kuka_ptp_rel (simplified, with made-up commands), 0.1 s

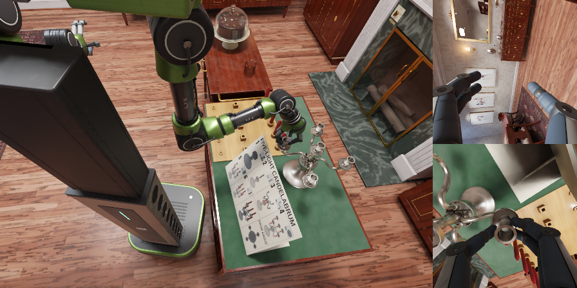R joints 65 -7 112 -24 -71 -143, 208 -598 1018, -1 -3 -100, 18 98 -3, 20, tips 0 -20 144, 12 17 146, -12 17 146. L joints 14 -19 140 0 -81 0, 501 326 1232, 95 24 -18, -17 -4 -98, 80, tips 0 49 146, 12 -48 147, -12 -48 147. Torso joints 824. Base. Camera -347 -345 1817, 53 5 -85, 12 -99 2

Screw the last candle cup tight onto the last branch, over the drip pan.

R: PTP_REL {A1 -1.11, A2 1.47, A3 -1.40, A4 -4.68, A5 -6.18, A6 10.42}
R: GRIP(4.9)
R: SET_thumb({thumb_x 0.0, thumb_y -3.1, thumb_z 1.9})
R: SET_index({index_x 0.0, index_y 2.1, index_z 1.8})
R: SET_middle({middle_x 0.0, middle_y 2.3, middle_z 1.8})
L: GRIP(79.9)
